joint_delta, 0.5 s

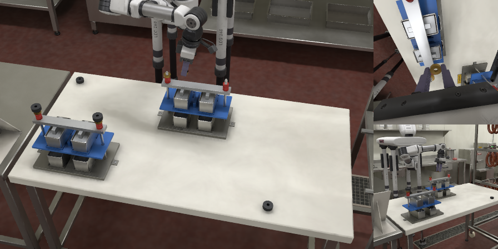R joints 47 116 -71 118 -62 103 -17, 597 94 1072, 1 -17 -98, 100 5 0, 27. Torso joints 606. Base. Camera 1965 420 2140, -70 -17 -69, -22 98 -1

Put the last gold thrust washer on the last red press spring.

R288525471418527511632489 T501 B500500500
